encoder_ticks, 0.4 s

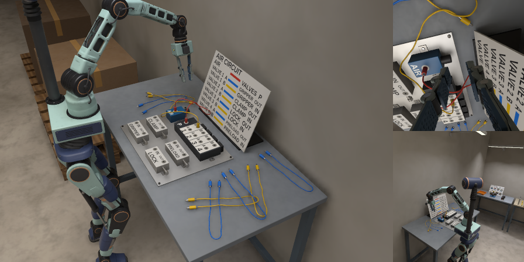R joints -26 37 -11 82 -12 65 -76, 576 97 183, 4 -31 -95, 99 15 -1, 30. Torso joints 413. Base. Camera -38 -1526 1161, 30 73 -61, 93 -38 1
1747,2470,1919,2985,1909,2784,1185,30,413,0,0,2048

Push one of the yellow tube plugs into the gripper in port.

1608,2652,1903,2831,1816,2846,1325,30,413,0,0,2048
